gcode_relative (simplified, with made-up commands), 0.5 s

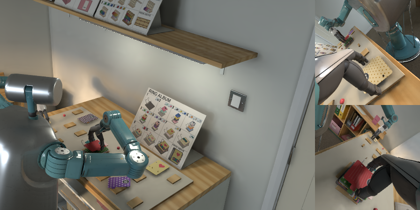R 444 -10 68, 2 0 -100, -2 100 0, 73, tips 15 2 124, 21 90 125, 4 90 125. L 361 429 33, 0 -1 -100, 1 100 -1, 89, tips 15 5 124, 21 -99 126, 4 -98 125. Base. Camera -363 -1175 1005, 65 62 -44, 71 -70 8

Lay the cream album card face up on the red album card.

T1 G91 G1 X-0.4 Y-0.2 Z-17.1 A0.0 B0.0 C0.0 S58.4
T2 G91 G1 X-0.1 Y0.4 Z-4.2 A0.0 B0.0 C0.0 S88.7
